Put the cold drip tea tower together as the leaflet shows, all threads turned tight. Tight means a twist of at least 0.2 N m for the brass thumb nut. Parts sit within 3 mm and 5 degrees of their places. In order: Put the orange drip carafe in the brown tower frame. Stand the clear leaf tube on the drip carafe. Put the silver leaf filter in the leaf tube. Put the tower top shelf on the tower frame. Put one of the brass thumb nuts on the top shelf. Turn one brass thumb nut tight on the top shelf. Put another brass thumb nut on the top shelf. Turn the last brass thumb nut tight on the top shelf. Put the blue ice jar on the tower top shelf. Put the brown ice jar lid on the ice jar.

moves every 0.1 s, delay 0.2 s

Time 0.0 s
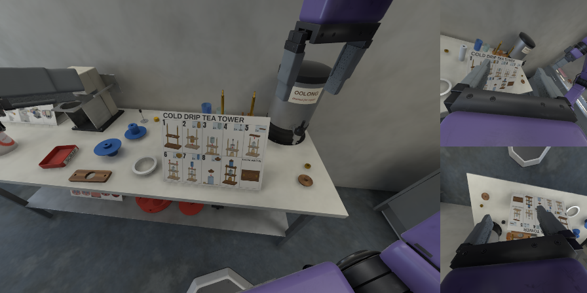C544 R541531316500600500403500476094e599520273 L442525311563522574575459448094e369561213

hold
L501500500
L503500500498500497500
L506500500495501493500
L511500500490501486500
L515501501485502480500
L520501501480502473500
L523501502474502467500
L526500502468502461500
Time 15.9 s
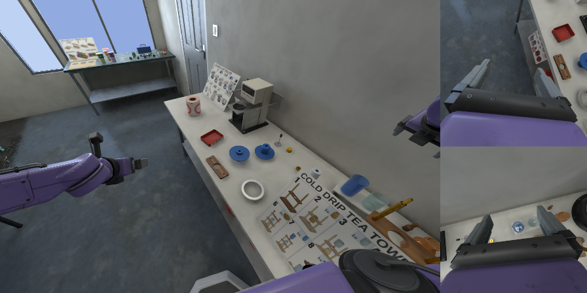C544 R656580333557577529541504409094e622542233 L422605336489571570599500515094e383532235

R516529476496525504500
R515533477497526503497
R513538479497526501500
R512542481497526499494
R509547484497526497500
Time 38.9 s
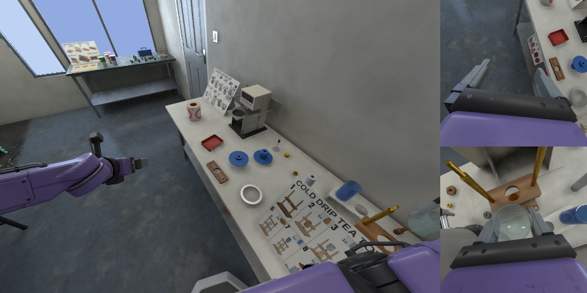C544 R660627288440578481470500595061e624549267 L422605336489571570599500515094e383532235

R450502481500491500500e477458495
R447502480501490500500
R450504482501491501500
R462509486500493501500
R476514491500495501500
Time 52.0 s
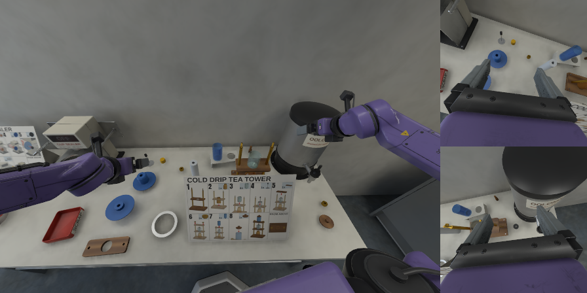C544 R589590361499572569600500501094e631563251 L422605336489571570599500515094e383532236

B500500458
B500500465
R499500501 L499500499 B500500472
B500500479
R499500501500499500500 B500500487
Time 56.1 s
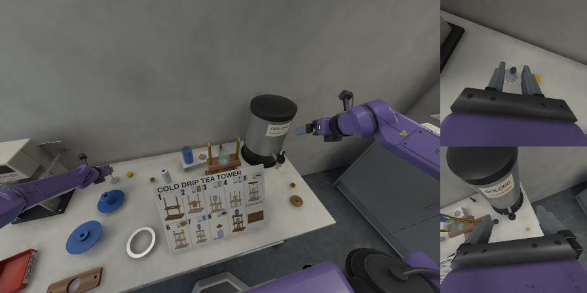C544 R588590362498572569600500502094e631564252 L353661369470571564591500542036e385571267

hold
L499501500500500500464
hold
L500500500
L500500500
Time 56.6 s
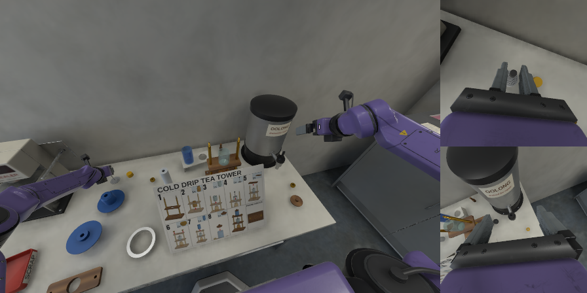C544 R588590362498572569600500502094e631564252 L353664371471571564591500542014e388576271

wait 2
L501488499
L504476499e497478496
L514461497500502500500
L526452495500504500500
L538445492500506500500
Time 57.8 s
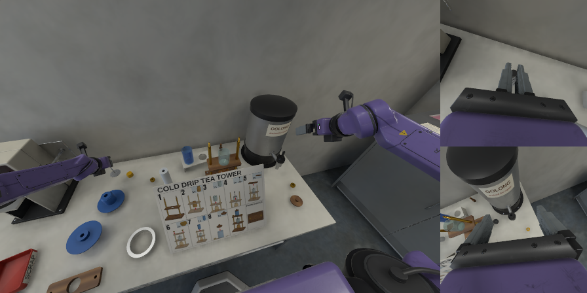C544 R588590362498572569600500502094e631564252 L365642369475570566593500536012e384556263

L553438489500508500500
L553438489500508500500e510461477
L553438490500508500500e512464478
L553438490500508500500e513467479
L554439489499508500500e512470479
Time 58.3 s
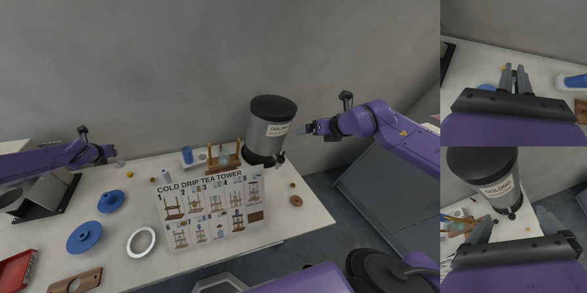C544 R588590362498572569600500502094e631564252 L385619365481570569597501526012e386540253

L556440488499509499500e512473480
L559444487499509500500e513475482
L563448486500509500500e515477485
L567454485500509500500e517479488
L570459484500509500500
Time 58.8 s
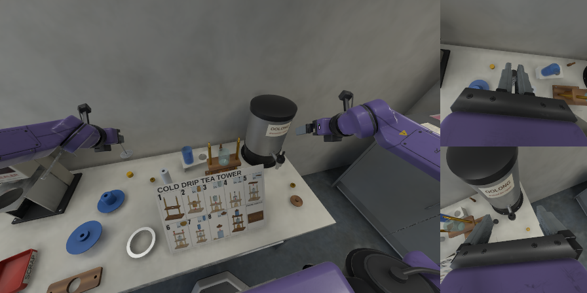C544 R588590362498572569600500502094e631564252 L405596360489571570599500516012e390529246

L573466483500509500500
L575472482500509500500
L577480481500509500500
L578485480500509499500
L579491479499508499500
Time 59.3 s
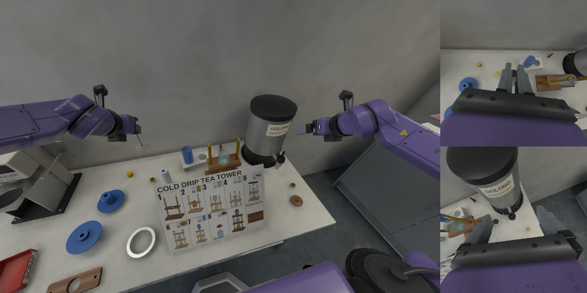C544 R588590362498572569600500502094e631564252 L431581354496570571600501505012e397521242

L580494479499508499500e532483507
L580498481500508500500
L580502483500509500500
L578511491500509500500
L575521500500510500500
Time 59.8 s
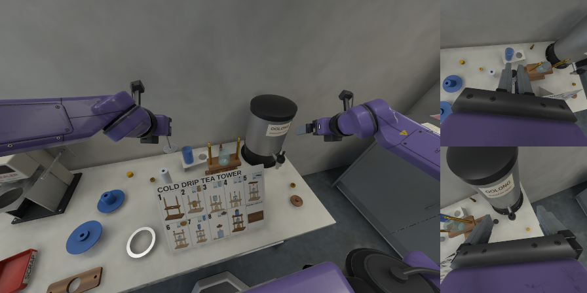C544 R588590362498572569600500502094e631564252 L460576347504571571600500494012e408515244

L568533512500510499500
L560543523500510499500e543514544
L552550531500509499500
L545552535500509499500
L537548533501507500500
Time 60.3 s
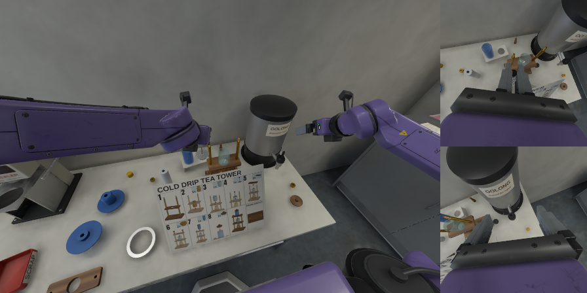C544 R588590362498572569600500502094e631564252 L488584347512571570598501483012e424514256

L529539527501506500500
L518526518
hold
hold
hold
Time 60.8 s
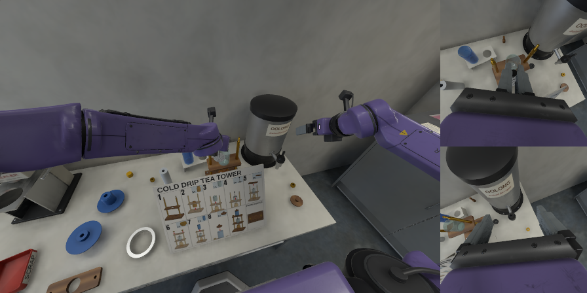C544 R588590362498572569600500502094e631564252 L502601358518571568597501474012e437524270

hold
hold
L503503513
L507505526
L510508538499500500500
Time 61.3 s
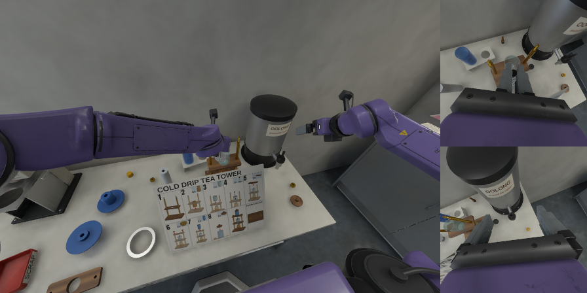C544 R588590362498572569600500502094e631564252 L503603359519571568596501473012e437525272

L511509542
L509510534
L506510523
L503510512
L501509505
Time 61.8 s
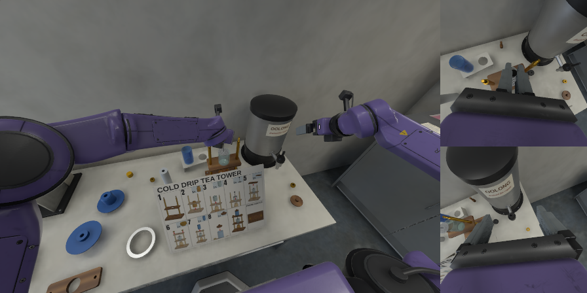C544 R588590362498572569600500502094e631564252 L506606371518572567596500473012e441534279

L500510502
L500510501
hold
hold
hold
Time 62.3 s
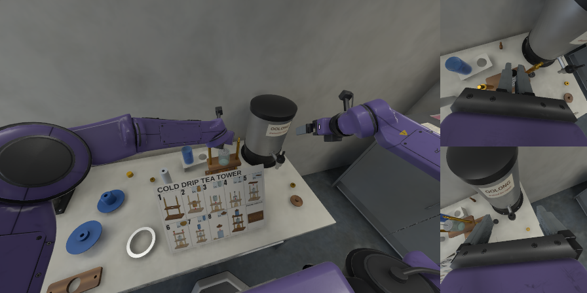C544 R588590362498572569600500502094e631564252 L507610374519571568596500473012e443537281

hold
L500509499e504501501
L500519499e506504502
L500527500e507508504
L500531500e508511505
L499530500e507512506
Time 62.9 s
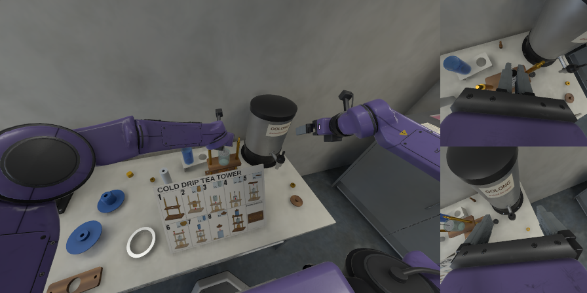C544 R588590362498572569600500502094e631564252 L507612374519571568596500473012e444538282

L499528499e506512506
L500523499
L500517500
L500510500
hold
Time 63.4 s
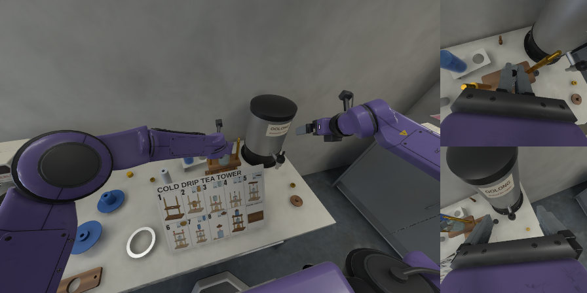C544 R588590362498572569600500502094e631564252 L507623374518571568596500473012e446542284

hold
hold
hold
L500501499499500500513
hold
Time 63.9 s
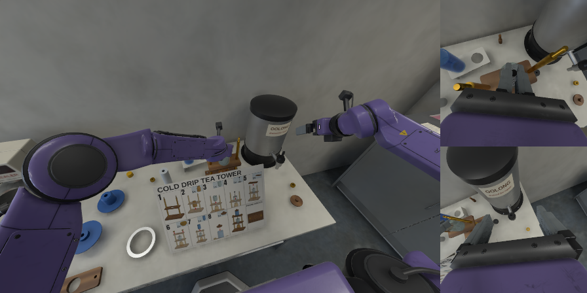C544 R588590362498572569600500502094e631564252 L507626374519571568596500473012e447544285

hold
L499500500
hold
hold
L498489494
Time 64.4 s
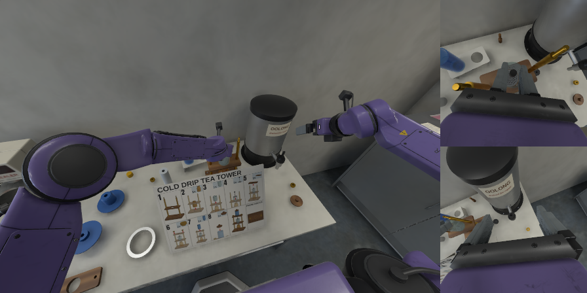C544 R588590362498572569600500502094e631564252 L507626374519571567596500473025e447544284

L496478486
L493464477501501500500
L489456469501503500500
L483452461501506500500
L475452456501507499500
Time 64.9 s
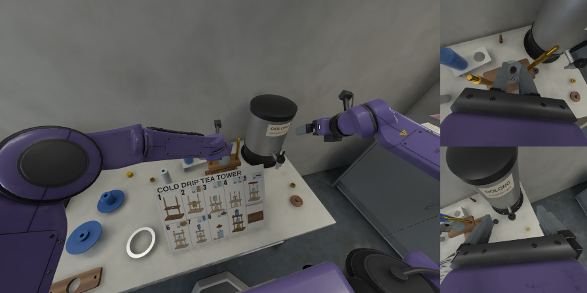C544 R588590362498572569600500502094e631564252 L506620370519571568596500473025e444539282

L463457457502503499500
L451463461502496499500
L442473469503488500500
L436481477503481500500
L433487483503477500500e482480467
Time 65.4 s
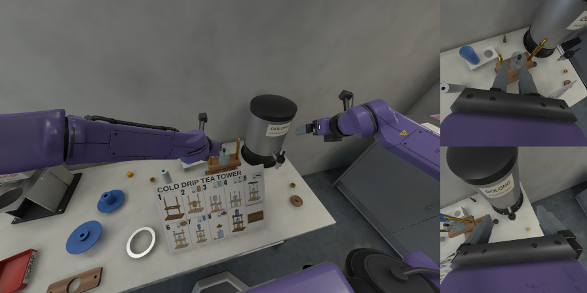C544 R588590362498572569600500502094e631564252 L493603355522569569595500470025e430524270

L431489487503474500500e487482469
L430490487503473500500
L430490487503473500500
L430492486502473500500
L429494486502472500500e492491477
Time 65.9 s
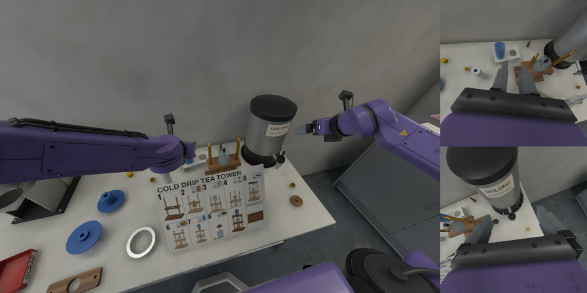C544 R588590362498572569600500502094e631564252 L468598349500566575600500499025e421516257

L428498485500472500500e493493480
L428502485499472499500e492495483
L427507484498472499500e490498487
L427512483496473498500e488501491
L427517482495473497500e486503494
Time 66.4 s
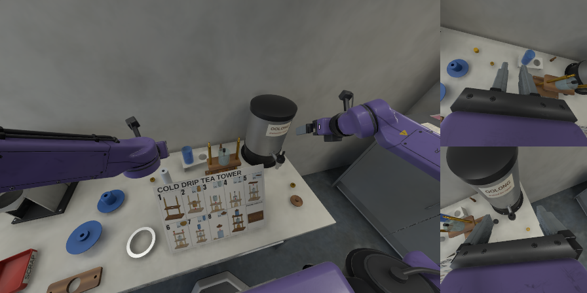C544 R588590362498572569600500502094e631564252 L442596344475565572594499533025e417512248

L428521481494474496504e484505497
L429525477494473496500
L432527472494474496508
L435529465494474496500
L439530457495474496511
